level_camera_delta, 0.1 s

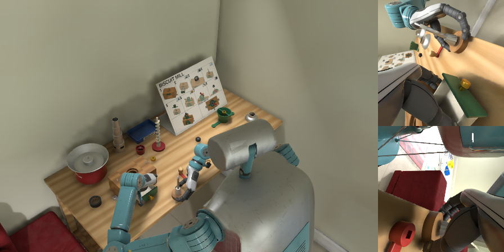R -25 1273 1001, -67 74 -8, 11 0 -99, 52, tips 15 10 124, 21 78 126, 4 77 126. L -176 1237 1000, -29 91 28, -71 -1 -70, 93, tips 15 8 124, 21 -102 126, 4 -99 126. Base. Camera 1290, 1 66 76, 100 -2 0

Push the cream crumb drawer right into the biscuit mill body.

R500501500500500500485t502515499i500490499m500496499 L510477490501498500494t500495500i500505500m500503499
